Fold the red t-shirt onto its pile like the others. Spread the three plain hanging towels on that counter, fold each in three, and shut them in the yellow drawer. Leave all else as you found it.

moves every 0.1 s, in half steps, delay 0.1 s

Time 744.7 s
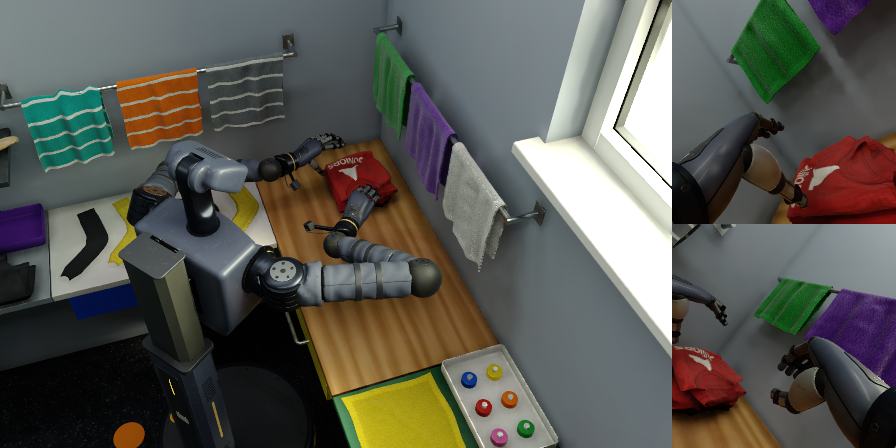C546 R518852609535559572526419553028t515525625i521568625m504569625r488569622l472570609e549817507 L493860666564564542446577465096t515513623i521396625m504393625r487393622l472396602e368853640

R490500510500496500500 L486498508500496500500 B500500490
R488500514 L483498510500496500500 B500500488
R488500514500496500500 L479500513500496500500 B500500487
R488500517500496500500 L477500512500496500500 B500500486
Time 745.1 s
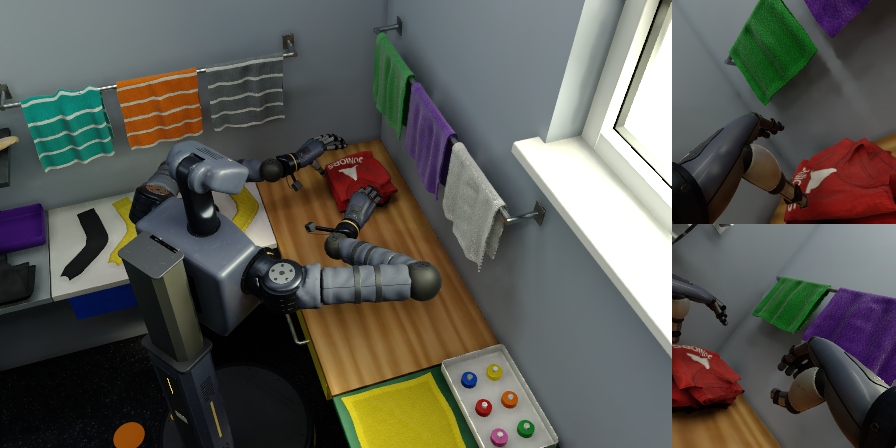C546 R519852608536559572526419553028t515525625i521568625m504569625r488569622l472570609e548817505 L495859665565564541446577465096t515513623i521396625m504393625r487393622l472396602e370853641

R486498518500496500500 L474500512500494500500 B500500485
R483498521500494500500 L472500517501494502500e478492502 B500500484
R482500522502494499500 L473500517501494502500e477490503 B500500484
R482500522502494499500e499496527 L470500517500494500500e474492500 B500500483
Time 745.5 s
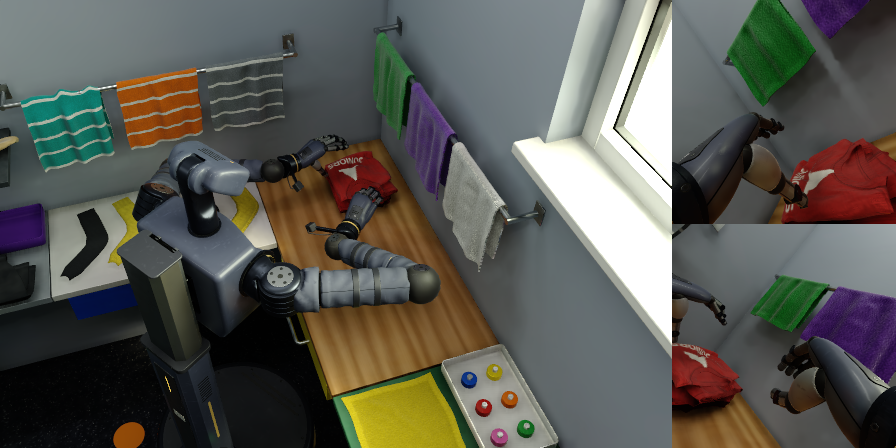C546 R519852607537559572527419553028t515525625i521568625m504569625r488569622l472570609e547817503 L496860664565564541445577466096t515513623i521396625m504393625r487393622l472396602e371853643

R481500524500492500500e498494525 L467502517500494500500 B500500483
R478498524500492500500e498496525 L466498519500494500500 B500500483
R479500524500494500500e496502528 L466500519500494500500 B500500483
R479500525500494500500e497502527 L467500520500492500500 B500500483
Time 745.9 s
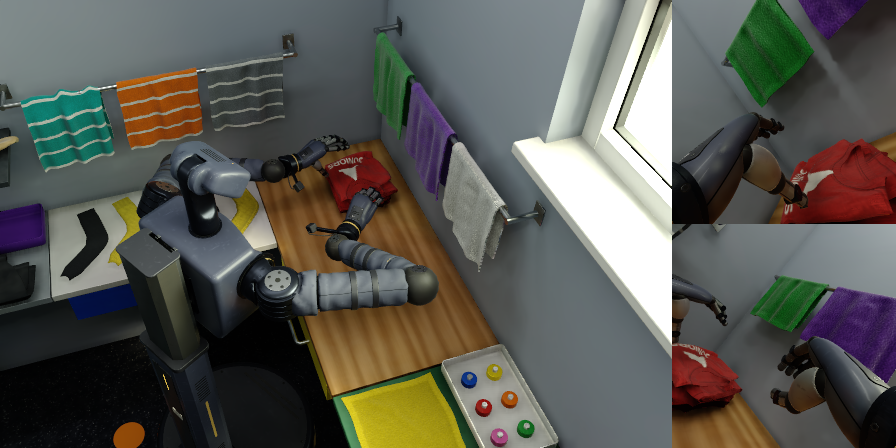C546 R520852606537559572526419553028t515525625i521568625m504569625r488569622l472570609e546817501 L496859664565564541445577466096t515513623i521396625m504393625r487393622l472396602e371851645

R481500523500494500500e498498524 L467500520500492500500 B500500483
R481500524500494500500 L467500518500494500500 B500500484
R481500524500492500500 L467500518500494500500 B500500485
R480500523500492500500 L468500519500494500500 B500500486
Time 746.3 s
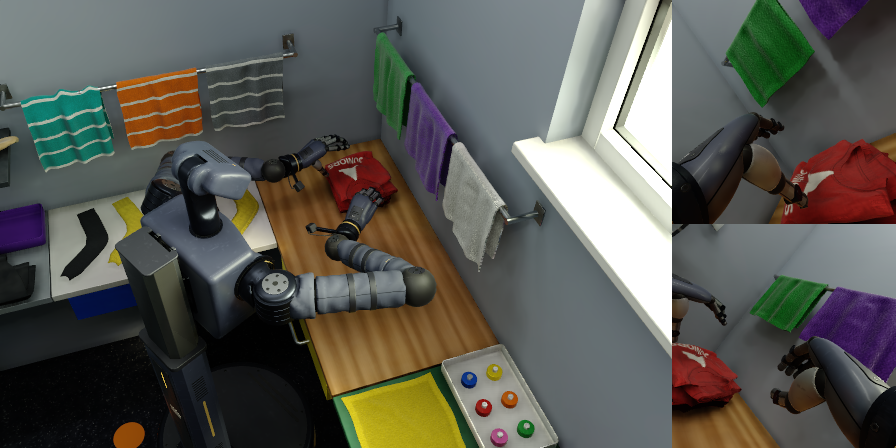C546 R520852606538559572527419552028t515525625i521568625m504569625r488569622l472570609e544817500 L496859664565564541445577466096t515513623i521396625m504393625r487393622l472396602e371850647

R481498523500494500500 L469498518500494500500 B500500486
R482498522500494500500 L472500515500494500500 B500500487
R485500519e498496523 L474500514500494500500 B500500489
R484500518500496500500e498496520 L475500513500494500500 B500500490
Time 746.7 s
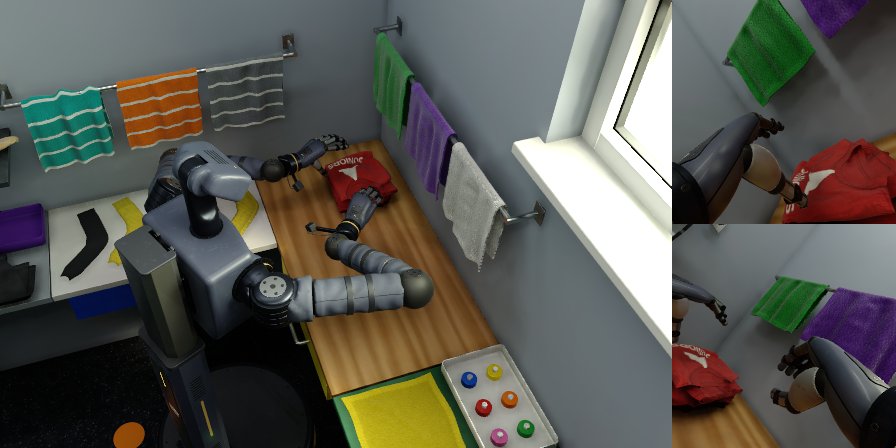C546 R519852607537559572526419553028t515525625i521568625m504569625r488569622l472570609e543818499 L496859664565564541446577466096t515513623i521396625m504393625r487393622l472396602e371849648

R485498516500494500500e497500516 L477500514500496500500 B500500491
R488500514e498498514 L479500511500496500500 B500500493
R490500512502496501500 L482500508 B500500495
R491500511 L485500508500498500500 B500500496
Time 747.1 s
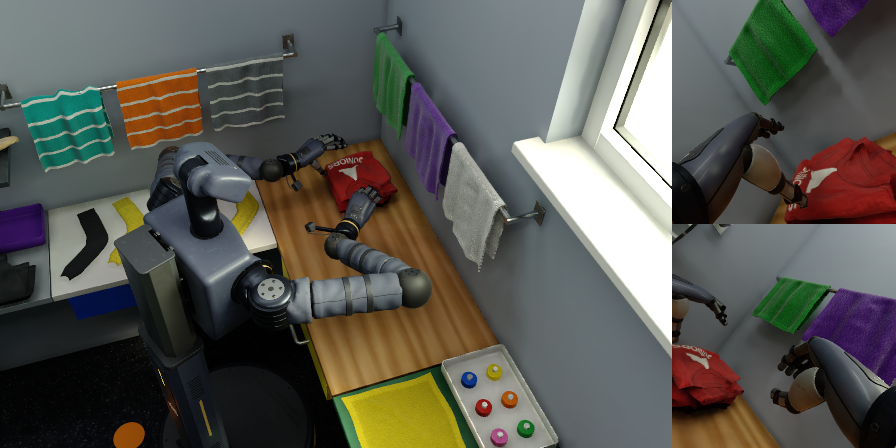C546 R518852608536559572526419553028t515525625i521568625m504569625r488569622l472570609e542817500 L494860665564564542446577466096t515513623i521396625m504393625r487393622l472396602e370847649

R494500508500498500500 L489500507500498500500
R495500506 L492500504500498500500
R495500506500498500500 L492500504500498500500 B500500499
R496500505 L493500505500498500500
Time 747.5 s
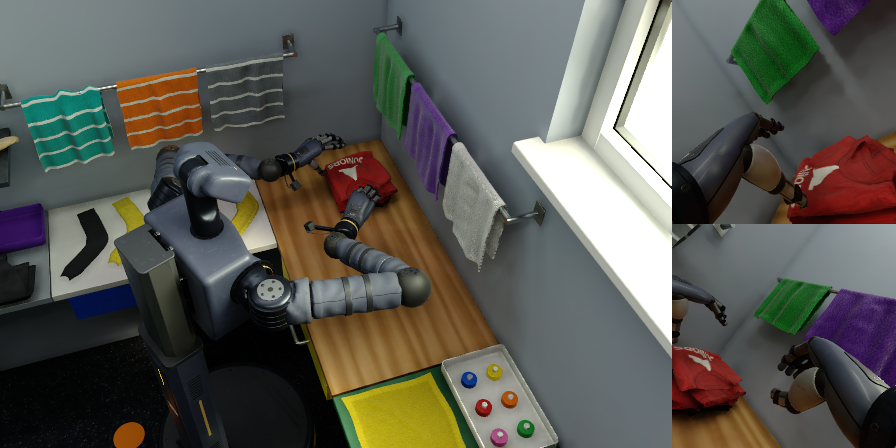C546 R518852609536559573525419553028t515525625i521568625m504569625r488569622l472570609e541817500 L493860666564564542446577465096t515513623i521396625m504393625r487393622l472396602e368846649

R497500503 L495500503 B500500497
R497500503 L495500503500498500500 B500500496
R496500505500498500500 L495498503 B500500494
R495500506 L493498505 B500500494
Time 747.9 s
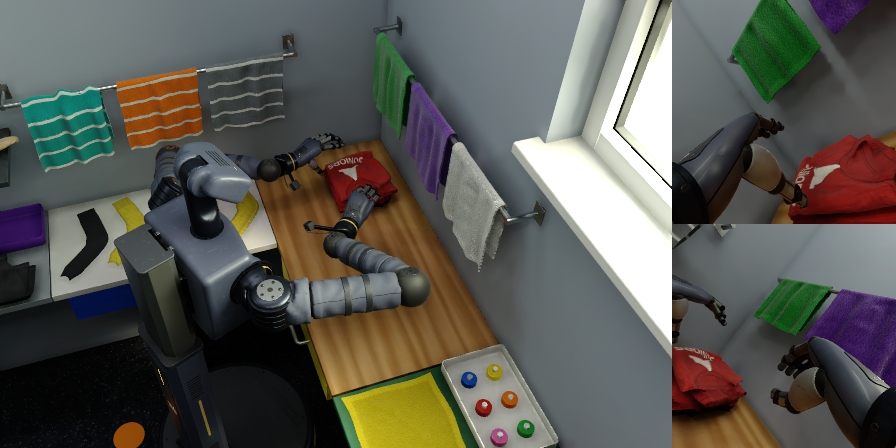C546 R517852609536559573526419553028t515525625i521568625m504569625r488569622l472570609e541818500 L492860666564564543446577465096t515513623i521396625m504393625r487393622l472396602e368846649

R495500506500498500500 L491500505500498500500 B500500493
R494500508500498500500 L488500506 B500500493
R492498509500498500500 L488500506500498500500 B500500492
R490498510500496500500 L487500507500496500500 B500500492
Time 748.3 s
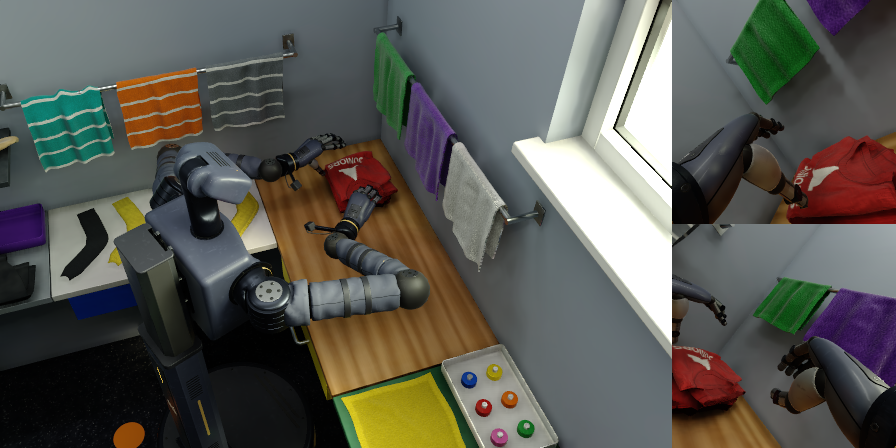C546 R518852609536559573526419553028t515525625i521568625m504569625r488569622l472570609e541818499 L493859666564564542446577465096t515513623i521396625m504393625r487393622l472396602e369845650

R490500510e499496512 L484500508 B500500491
R491500511500498500500e499492514 L484500508500498500500 B500500492
R491500511500496500500 L484500508500496500500e489486501 B500500492
R490500513 L483500510e487486500 B500500492
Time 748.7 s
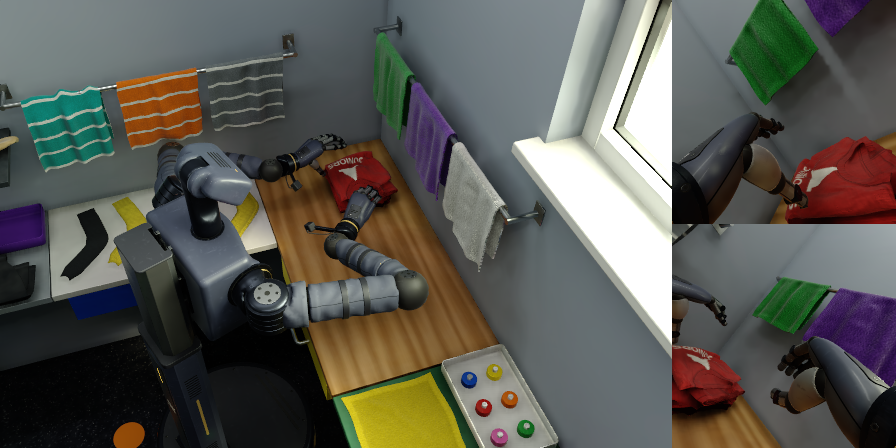C546 R518852608536559572526419553028t515525625i521568625m504569625r488569622l472570609e540817498 L494860665565564542446577466096t515513623i521396625m504393625r487393622l472396602e370844651

R492500511500498500500 L486498509500498500500 B500500492
R490500510500496500500 L487500508500496500500 B500500493
R490498510 L484498508 B500500494
R490500510500498500500 L485500507500498500500 B500500495
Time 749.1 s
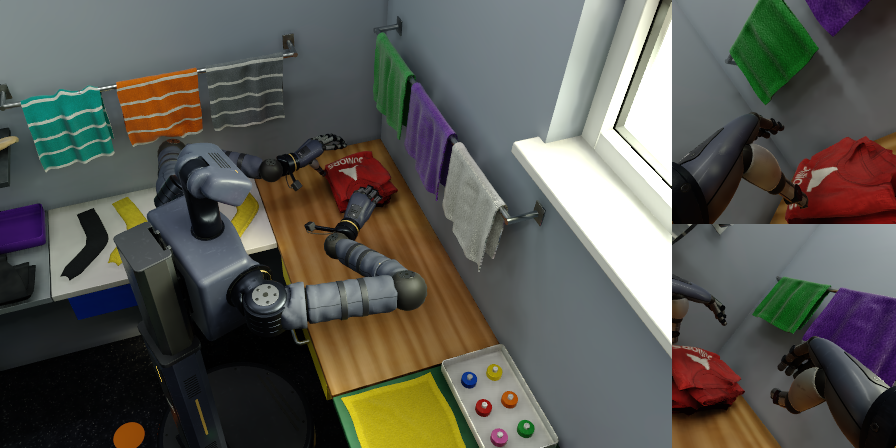C546 R518852608536559572526419553028t515525625i521568625m504569625r488569622l472570609e539817498 L494859665564564542446577465096t515513623i521396625m504393625r487393622l472396602e370842651

R491500509500498500500 L488500506500498500500 B500500495
R494500508500498500500 L490500507 B500500496
R497500505500498500500 L491500506500498500500 B500500497
R497500505500498500500 L493500503
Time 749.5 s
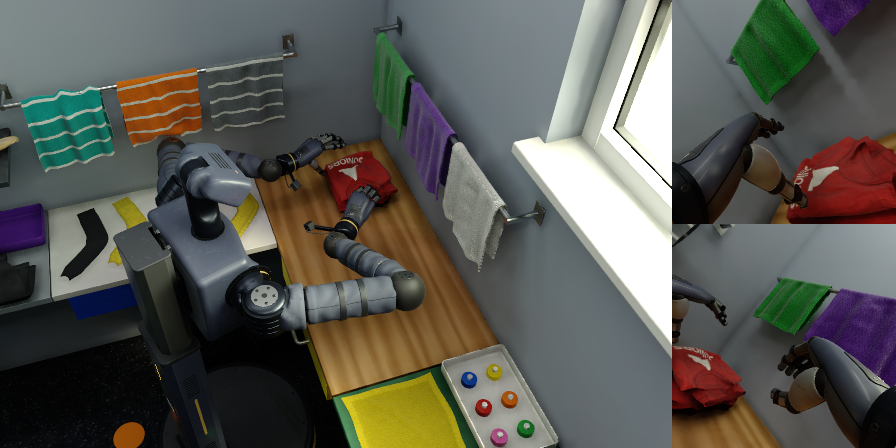C546 R518852609536559572526419553028t515525625i521568625m504569625r488569622l472570609e538818498 L493859666564564542446577465096t515513623i521396625m504393625r487393622l472396602e370841652

R497498505500498500500 L493500503500498500500
R495500504 L493500503
L496500502
R500500500
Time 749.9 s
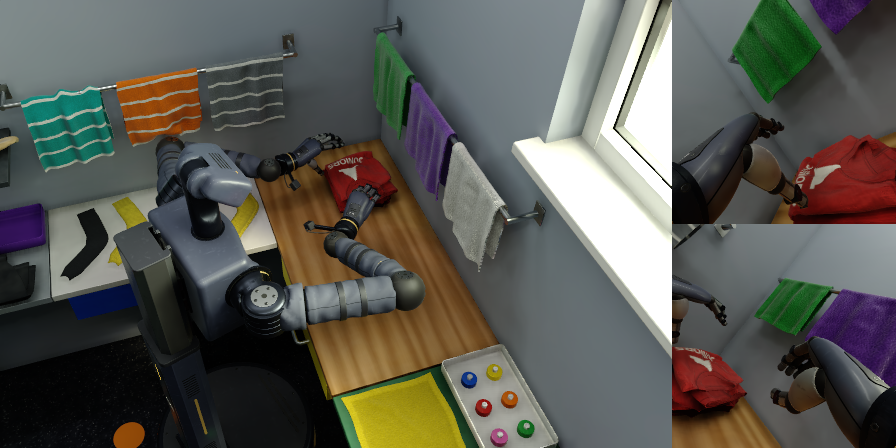C546 R517852610535559573525419553028t515525625i521568625m504569625r488569622l472570609e538818498 L492859666564564543447577465096t515513623i521396625m504393625r487393622l472396602e369840652

hold
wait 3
R500498500e500502500 L500498500e500502500
Re501504498 Le499508502
Re499506497 Le498512503
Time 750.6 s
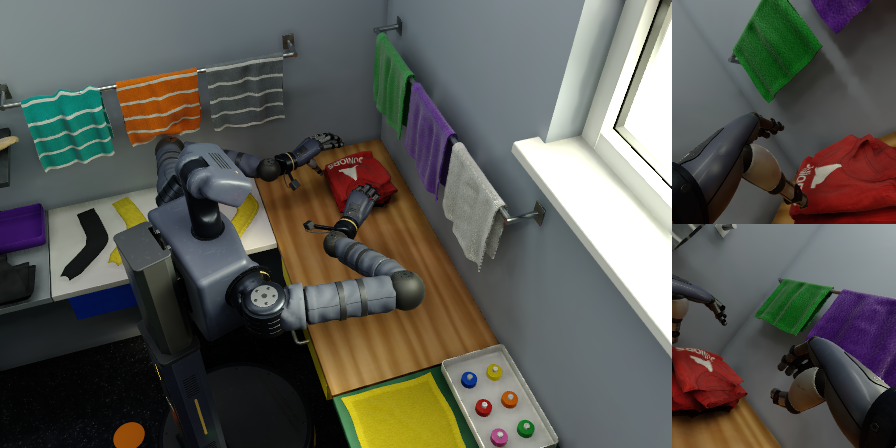C546 R517852610535559573525419553028t515525625i521568625m504569625r488569622l472570609e538818498 L492859667564564543447577465096t515513623i521396625m504393625r487393622l472396602e368840652

Re501508496 Le499516504
Re501508496 Le499520504
Re499510494 Le499522504
Re499512494 Le501524503
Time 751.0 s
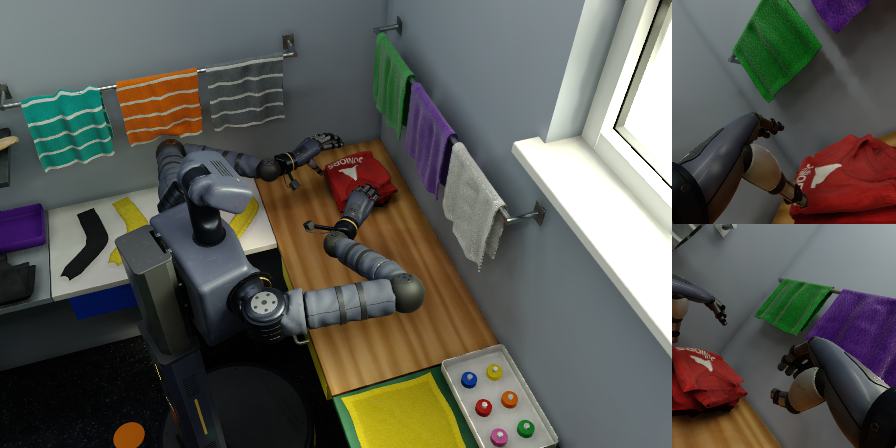C546 R517852610535559573525419553028t515525625i521568625m504569625r488569622l472570609e538820498 L492860667564564543447577465096t515513623i521396625m504393625r487393622l472396602e368844652

Re499512494 Le501524503
Re499512494 Le501522503
Re498510496 Le501522503
Re498508496 Le501520503
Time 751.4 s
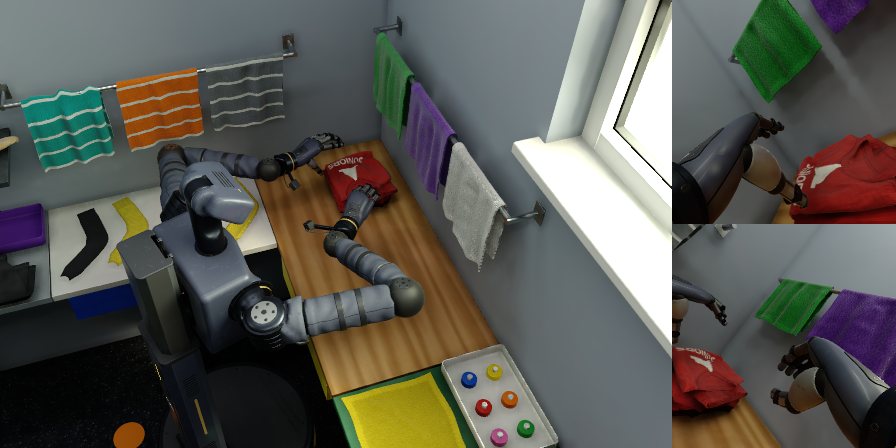C546 R517852610535559573525419553028t515525625i521568625m504569625r488569622l472570609e538823496 L492859667564564543447577465096t515513623i521396625m504393625r487393622l472396602e368849653

R500500500
Re499506497 L500500500e500510500
R498500499
hold
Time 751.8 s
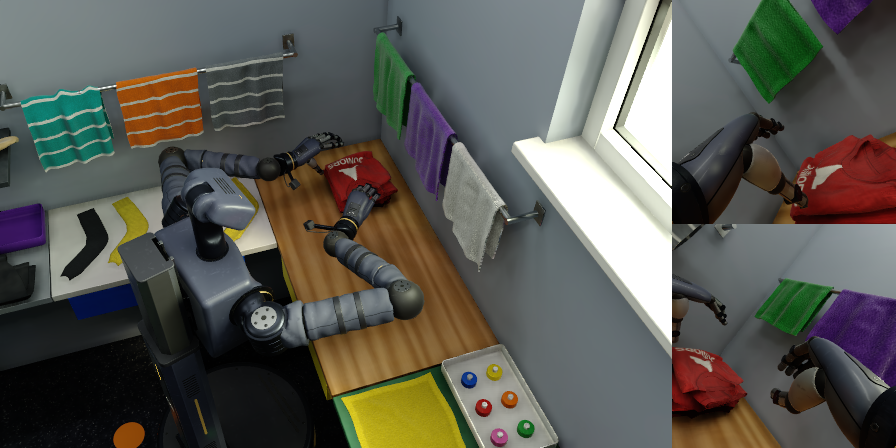C546 R517852610535559573525419553028t515525625i521568625m504569625r488569622l472570609e537824496 L492859667564564543447577465096t515513623i521396625m504393625r487393622l472396602e368852654

hold
hold
hold
hold
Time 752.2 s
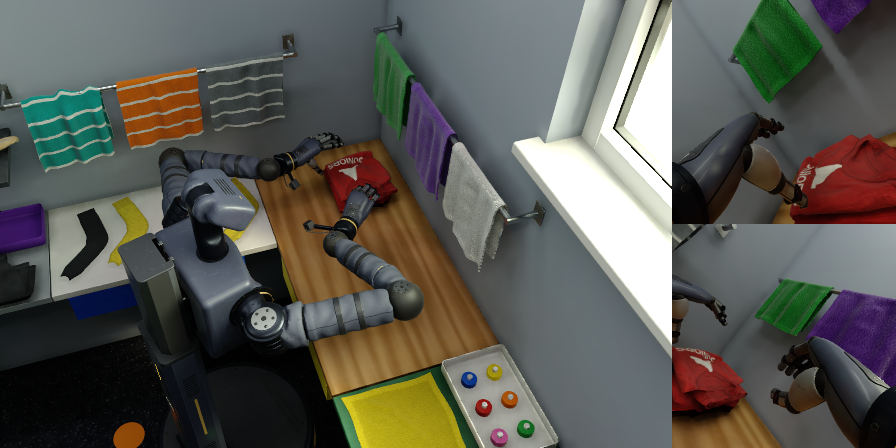C546 R517852610535559573525419553028t515525625i521568625m504569625r488569622l472570609e537824496 L492859667564564543447577465096t515513623i521396625m504393625r487393622l472396602e368853654

E505490
E518465
E532436
E541417
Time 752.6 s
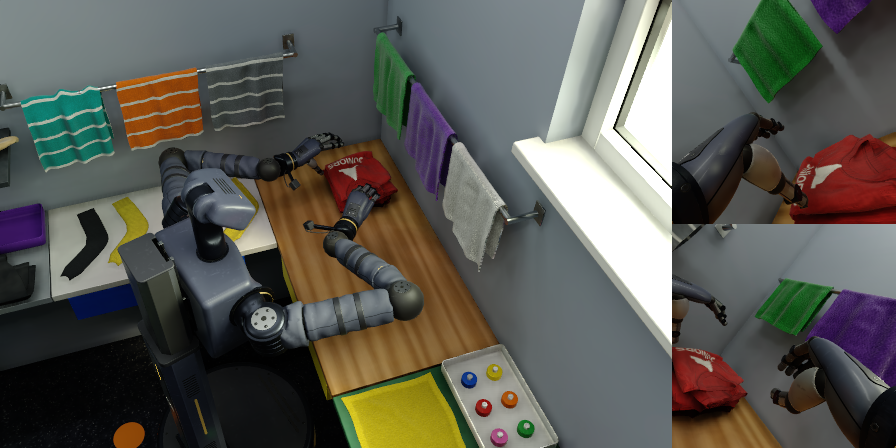C546 R517852610535559573525419553028t515525625i521568625m504569625r488569622l472570609e537824496 L492859667564564543447577465096t515513623i521396625m504393625r487393622l472396602e368853654

E540420
E529443
hold
hold
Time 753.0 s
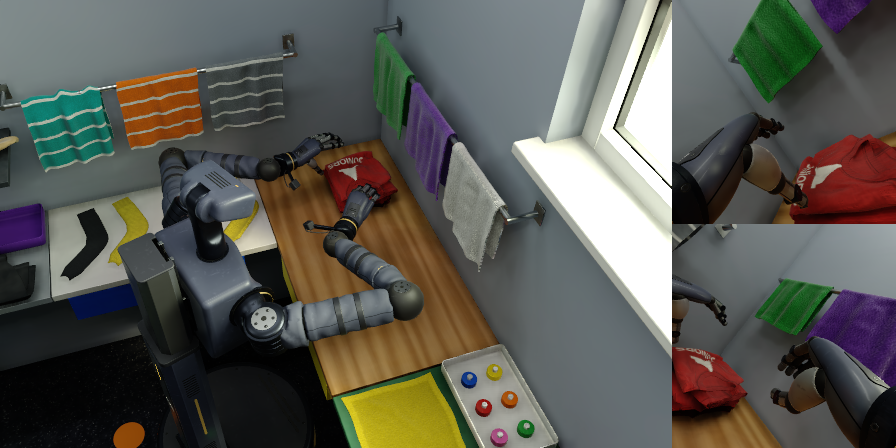C546 R517852610535559573525419553028t515525625i521568625m504569625r488569622l472570609e537824496 L492859667564564543447577465096t515513623i521396625m504393625r487393622l472396602e368853654

hold
hold
hold
hold
R503496506504502496500t500497500i500503500m500503500r500503500l500503500 L504492504503500494500t500493502i500502501m500503500r500502500l500502501
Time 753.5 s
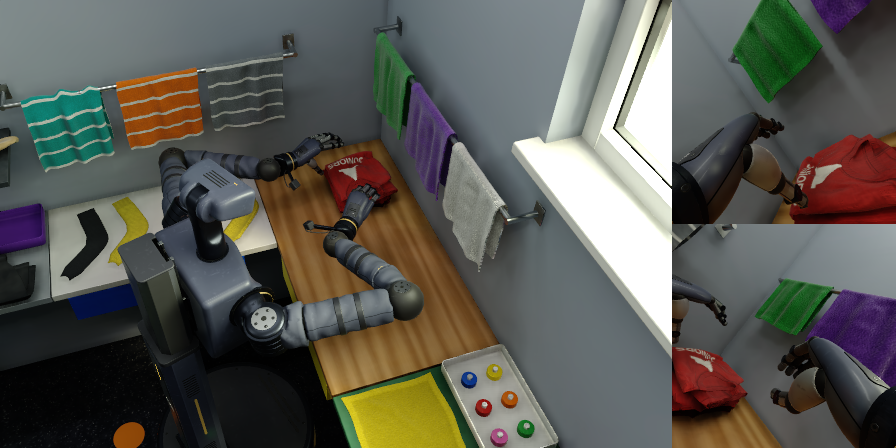C546 R517852610535559573525419553028t515525625i521568625m504569625r488569622l472570609e537824496 L492859667564564543447577465096t515513623i521396625m504393625r487393622l472396602e368853654

R505490511507506490500t500489500i500511500m500511500r500512500l501509500 L507484510507500488500t500485502i500511501m500512500r500511500l501508504
R507486516510508488500t500485500i500515500m500515500r500516500l500516500 L509482513510500485500t500485501i500511500m500512500r500512500l501508504
R506484519512508483500 L509480516512500483500t500489500i500510500m500512500r500511500
R505484520513510482500e495508532 L512474519512500481500t500492499i500509499m500512500r500511500l500506503
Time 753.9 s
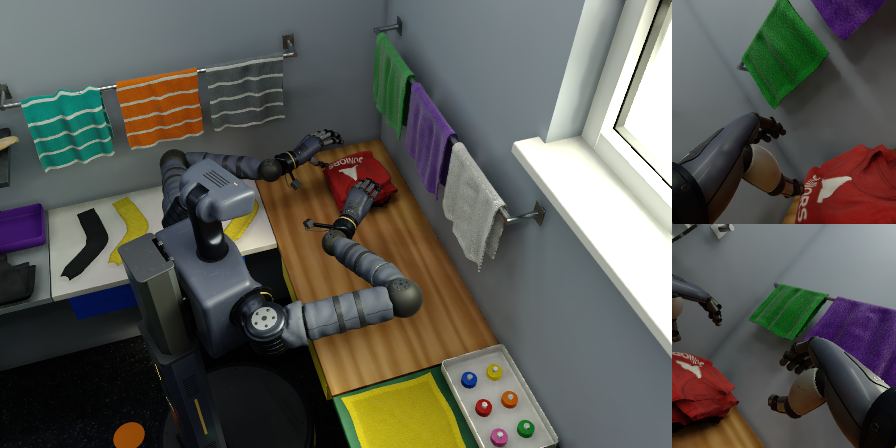C546 R518849612542551575521414547053t515513625i521581625m504581625r488582622l472584609e537826499 L494856669569555546454583469076t515497625i521407626m504405625r487405622l472403606e369854653

R506482521515512481500e492504538 L515472519513500479500t500496500i500503500m500502500r500507500l500507503
R508480526516512479500e489508544 L516472520515500478500t501482499i500510500m500505500r500506500l500508502
R510478529516512479500 L518470522516500476500t500497500i500502500m500501500l500502501
R510478529518512478500 L519470520516500474500t501485498i500509499m500507499l500502500e527532497
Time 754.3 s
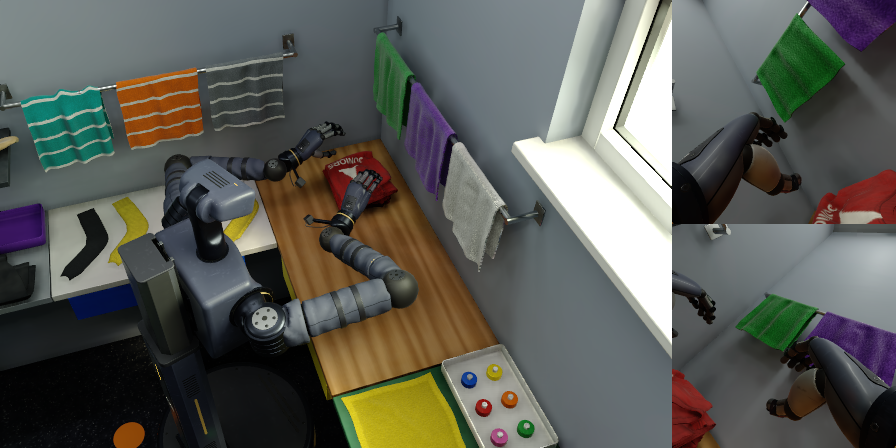C546 R521844618556535575511407535059t515510625i521584625m504584625r488585622l472587609e535827507 L497849674577538551468592479055t516484624i521417626m504413625r487414622l473412609e372859653

R512478530519514477500 L521470522518500472500t499507500i500498500m500502500e531536495
R512476533519514477500 L522466523519500471500e537540493
R512474533519514477500 L523468522518500472500
R510474531516512474500 L525470521518500475500t500504500l500502500
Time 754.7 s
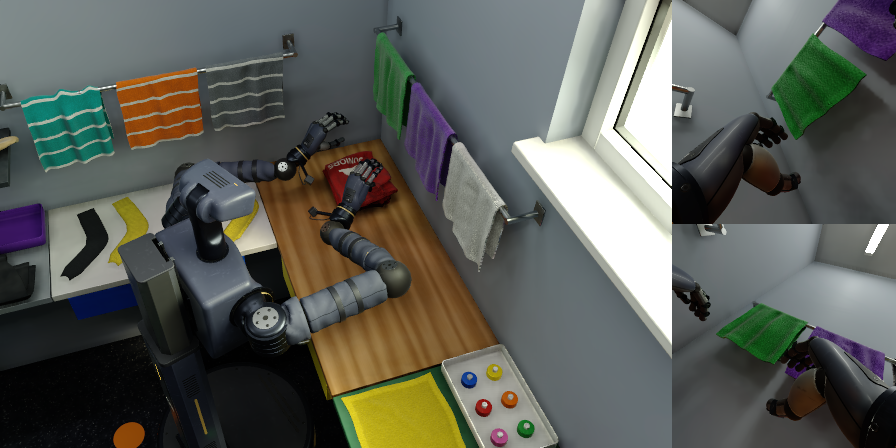C546 R524838625568514572497402521059t515510625i521584625m504584625r488585622l472587609e532830517 L502841679583514555489599492057t515488624i521416626m504416625r487415622l473416611e379867652

R513474532511508471500e482492533 L525468521518500475500l499497499
R513474532508506471500 L525468521516500476500
R512474533508506473500 L525470521516500476500l499494498
R512476533506506475500 L525472518515500478500l499495498
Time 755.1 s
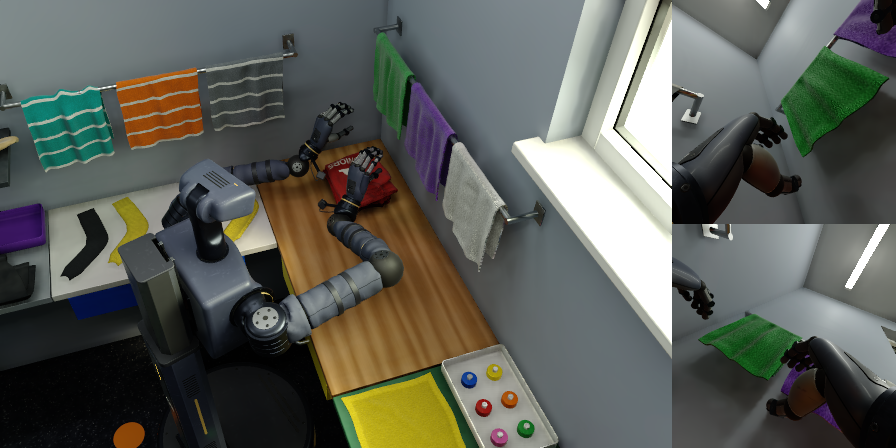C546 R526831632573492568477404514059t515510625i521584625m504584625r488585622l472587609e528830525 L508833684583492555507600505060t515491624i521416626m504415625r487415622l473418611e390873650

R513476532506506475500 L525474518513500479500
R512478527508506476500 L524474516513500479500
R510480526508506479500 L522476515512500481500
R510482526506504480500 L521478513510500482500
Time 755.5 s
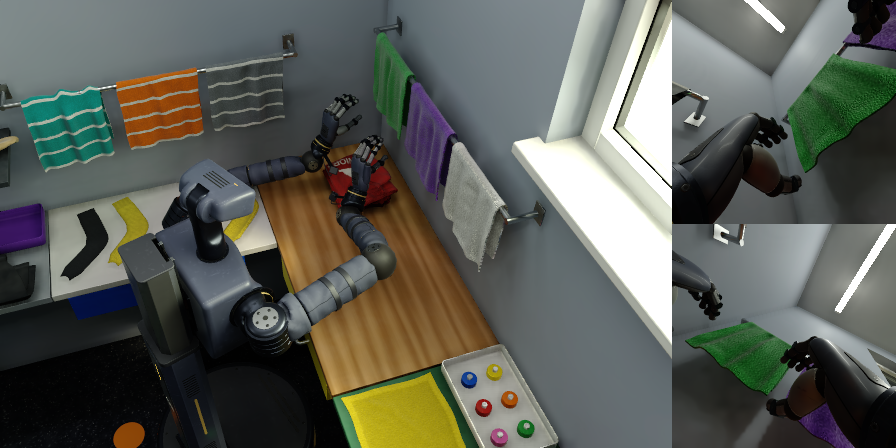C546 R529826639573475564460409510059t515510625i521584625m504584625r488585622l472587609e524831532 L513827688580472553523596515060t515491624i521416626m504415625r487415622l473417611e402873650

R509482524505504482500 L519482512510500485500
R508484520505504485500 L517484509509500486500
R507486516505504487500e488516517 L512486507506500489500
R503492509503502492500e494514508 L507492504503500494500
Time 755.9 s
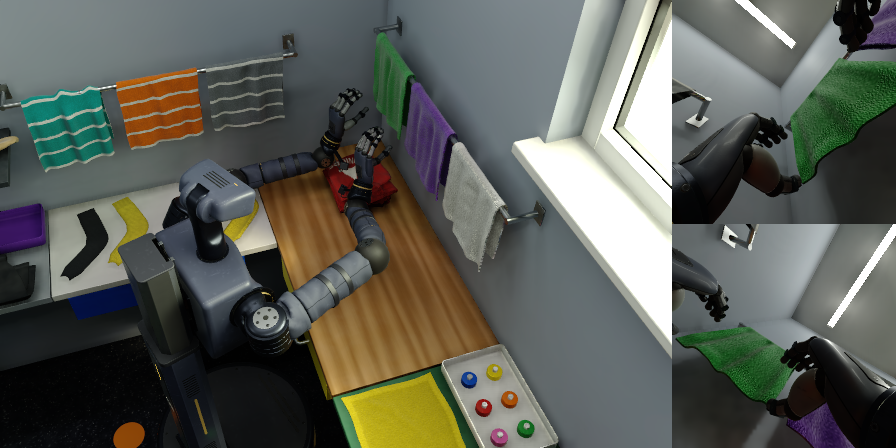C546 R531821644571463560448415508059t515510625i521584625m504584625r488585622l472587609e520832537 L517822690576459550534591522060t515491624i521416626m504415625r487415622l473417611e413871649

R501498501500500497500e501508499 L504498502501498499500
Re501500499
L499498499500500500500
hold
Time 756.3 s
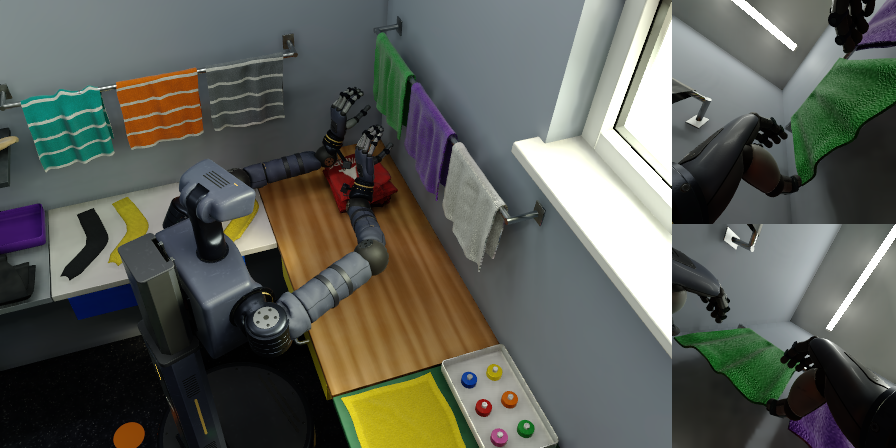C546 R531821644570461560446416508059t515510625i521584625m504584625r488585622l472587609e519834538 L518822691576458550535591523060t515491624i521416626m504415625r487415622l473417611e416870648

R501500501 L501500501
R513500505e501514499 L511502506
R522500509e501524501 L522502509
R531500512 L531502512
